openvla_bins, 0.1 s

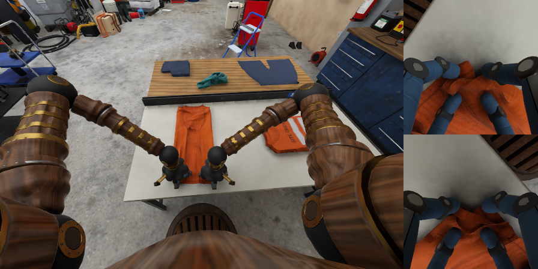R 63 250 793, 0 57 82, -100 3 -3, 49, tips 0 -35 179, 34 0 179, 0 34 178, -34 0 178. L -137 248 796, 0 57 82, -100 4 -2, 48, tips 0 34 179, 34 0 179, 0 -34 178, -34 0 178. Base. Head -5 55. Camera 816, 0 -57 -82

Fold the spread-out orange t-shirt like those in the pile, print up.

128 128 128 128 128 128 63 128 129 128 127 128 128 128 127 128 129 128 128 128 128 128 128 128 128 64 128 127 128 127 128 128 128 128 128 129 128 128 128 128 128 128 128
